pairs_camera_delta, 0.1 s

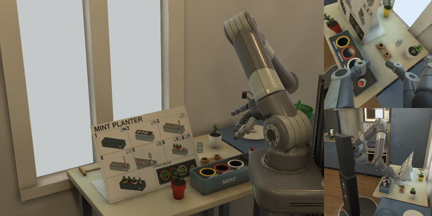R 316 95 2154, -61 70 37, 10 -39 91, 41, tips 0 -33 176, 30 122 159, 0 31 178, -30 124 158. Base. Camera 1060, -1 -93 -37

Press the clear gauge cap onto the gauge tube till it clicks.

position x=-32 y=-14 z=+35 rotation rx=-0.1 ry=-4.6 rz=-7.3 grip=+2 thumb thumb_x=+0 thumb_y=+0 thumb_z=+0 index index_x=+0 index_y=+3 index_z=-2 middle middle_x=+0 middle_y=+0 middle_z=+0 ring ring_x=+0 ring_y=+0 ring_z=-1 | base forward=+0 left=+0 turn_left=+0.0
